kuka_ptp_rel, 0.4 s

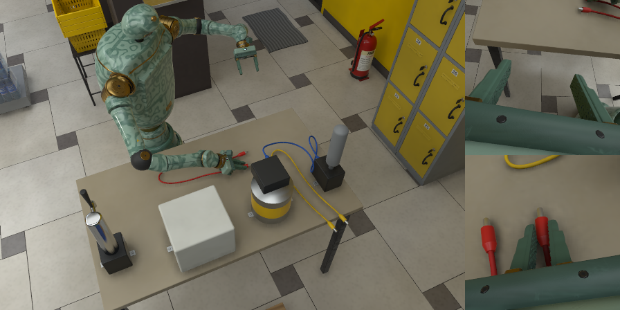R joints 64 44 -88 87 28 -17 -128, 613 -162 18, 68 48 -55, 58 -82 0, 16. L joints 6 59 7 113 -103 72 -63, 471 318 171, 48 -66 -57, -81 -58 0, 78. Torso joints 312. Base. Camera 1023 -1228 1564, -24 56 -79, 93 36 -3

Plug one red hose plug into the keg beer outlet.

R: PTP_REL {A1 3.37, A2 2.56, A3 -1.07, A4 5.13, A5 2.98, A6 -3.79, A7 1.60}
R: GRIP(0.4)
L: PTP_REL {A1 -0.08, A2 0.00, A3 0.07, A4 0.05, A5 0.01, A6 -0.01, A7 0.01}
